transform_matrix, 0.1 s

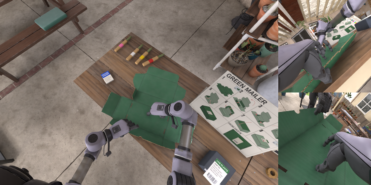R 394 -30 17, -1 0 -100, -5 100 0, 47, tips 16 4 124, 24 87 125, 5 44 74, -11 40 67, -27 38 59. L 273 72 48, 36 -45 -82, -62 54 -57, 31, tips 16 -14 109, 24 -76 109, 5 -44 75, -11 -40 67, -27 -38 59. Base. Camera 213 17 811, 34 11 -93, 31 -95 0
right matrix: -0.999 -0.046 -0.006 0.394 -0.046 0.999 -0.001 -0.030 0.006 -0.001 -1.000 0.017; gripper: 0.047; thumb: 0.016 0.004 0.124; index: 0.024 0.087 0.125; middle: 0.005 0.044 0.074; ring: -0.011 0.040 0.067; little: -0.027 0.038 0.059
left matrix: -0.696 -0.620 0.363 0.273 -0.713 0.537 -0.451 0.072 0.085 -0.572 -0.816 0.048; gripper: 0.031; thumb: 0.016 -0.014 0.109; index: 0.024 -0.076 0.109; middle: 0.005 -0.044 0.075; ring: -0.011 -0.040 0.067; little: -0.027 -0.038 0.059
base: 0.000 0.000 0.000

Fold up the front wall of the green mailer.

right matrix: -0.999 -0.040 0.002 0.393 -0.040 0.999 -0.028 -0.033 -0.001 -0.028 -1.000 0.002; gripper: 0.048; thumb: 0.013 0.004 0.124; index: 0.024 0.090 0.126
left matrix: -0.698 -0.618 0.363 0.299 -0.711 0.537 -0.454 0.057 0.085 -0.574 -0.814 0.067; gripper: 0.028; thumb: 0.015 -0.017 0.108; ring: -0.011 -0.039 0.066; little: -0.027 -0.038 0.060
